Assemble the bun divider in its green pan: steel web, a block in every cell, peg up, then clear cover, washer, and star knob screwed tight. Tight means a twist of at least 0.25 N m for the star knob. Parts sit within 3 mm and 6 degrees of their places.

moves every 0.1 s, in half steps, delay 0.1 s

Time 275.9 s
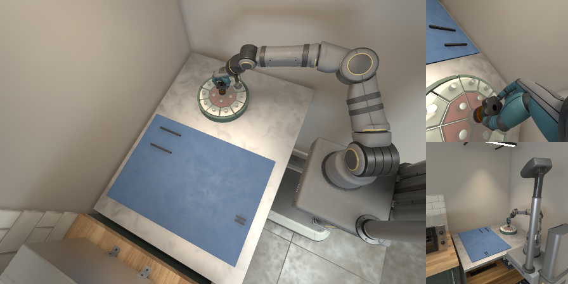C568 R496683385500600502407499538020t513516605i513561605m505537555e593624350

R497502501
R500502500
R500504500
R500506500
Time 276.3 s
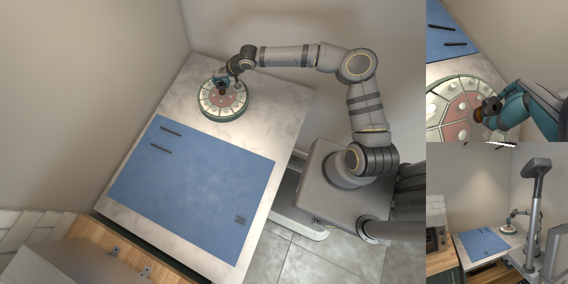C568 R495683386500600502407499538020t513516605i513561605m505537555e593625350

R500508500
R500512500
R500512500
R500510500t500505499m500500501
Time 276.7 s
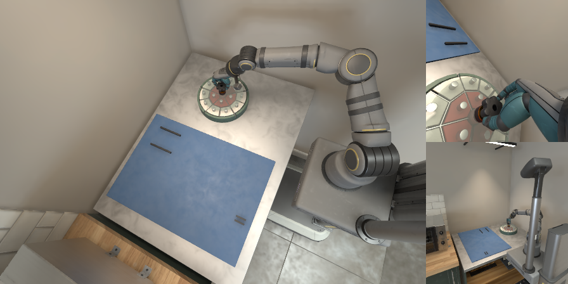C568 R496684386500600502407500538020t513516605i513561605m505537555e593625350

Rt500506499
Rt500507499i501494500
R500500500t500508499i501493499m500501499
R498500499i501492499m500500498
hold
Rm500500498
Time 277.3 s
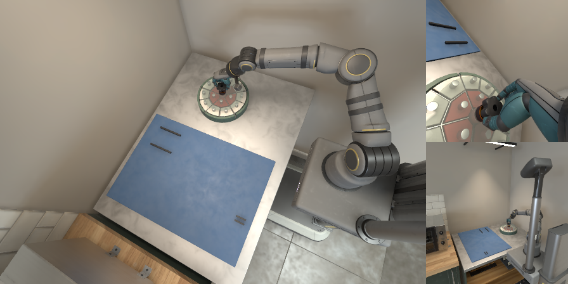C568 R496685386500600502408499538020t513517605i513561605m505537555e593625350

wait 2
R497500501497512501500t501509498m500501499
R497500501496530501500t501510498i501491498
R497502501496562501500t501512498i501490498
R497502501498590499500t501510498i501492498e447438449
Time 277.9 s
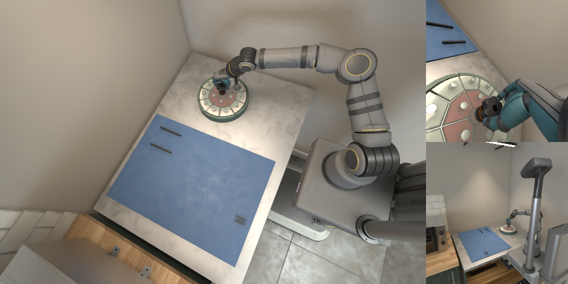C568 R496685386500600501410500543020t512516604i513560605m505538553e592624349

R499502502500610500500t502511498i501492498
R499500502502620501500i501491498
R501500503504622501500t503511498e416492454
R501500503504616501500t503508499i501493499
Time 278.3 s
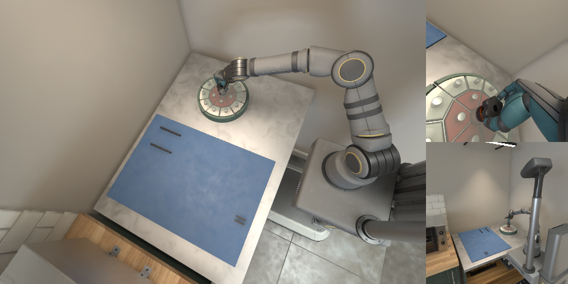C568 R496685386501600499445501584020t511517604i513560605m505538553e582615341

R502500501504584501500t500503500i500498500
R500500500502548501500t499500500i500501500
Rt500499500i500501500
Rt500498500i500502500
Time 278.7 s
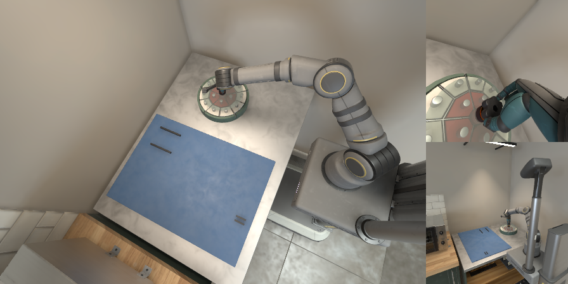C568 R496685386500600500494500600021t511516604i513561605m505538553e572617336

R501500503t501497500i500503500
Rt501494500i499506500m500500501
Rt502490500i500512500m500499504
Rt502492500i500509500m500500505
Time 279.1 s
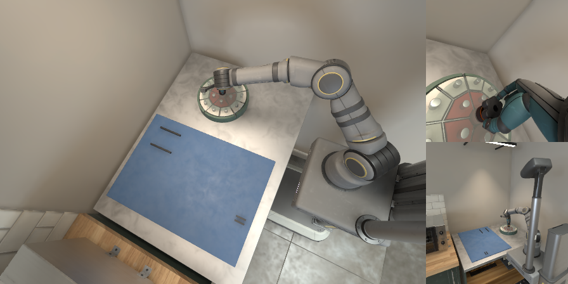C568 R496685386500600500497500600026t511513604i513565605m505538553e571617336

Rm500500505
Rm500500505
Rm500499504
R501498498m500499503
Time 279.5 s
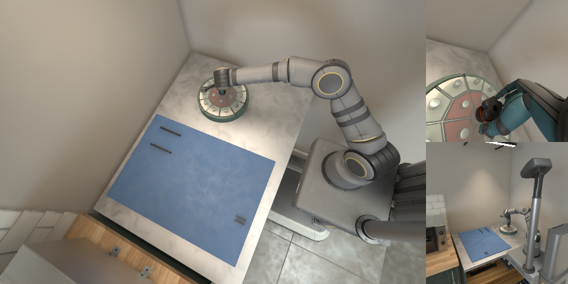C568 R496685386500600500497500600038t513505604i513573605m505538559e571617336

R501498485
R503496472
R517496468500494500500
R533498471500490500500
